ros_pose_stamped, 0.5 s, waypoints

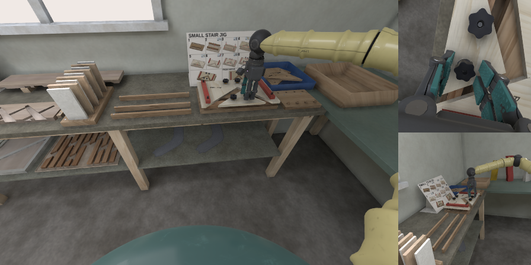R 818 -274 74, 1 0 -100, 100 7 1, 44. Base. Head -2 45. Camera 132 -4 493, 71 -3 -71, -4 -100 0
pose: {position: {x: 0.8179, y: -0.2743, z: 0.0739}, orientation: {x: 0.683, y: 0.730, z: 0.002, w: 0.004}}
gripper: {position: 0.0438}
base: {forward: 0.0000, left: 0.0000, turn_left: 0.000}
head: {pan: -0.041, tilt: 0.784}

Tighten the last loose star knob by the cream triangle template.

pose: {position: {x: 0.8175, y: -0.2741, z: 0.0730}, orientation: {x: 0.233, y: 0.972, z: -0.001, w: 0.004}}
base: {forward: 0.0000, left: 0.0001, turn_left: 0.000}
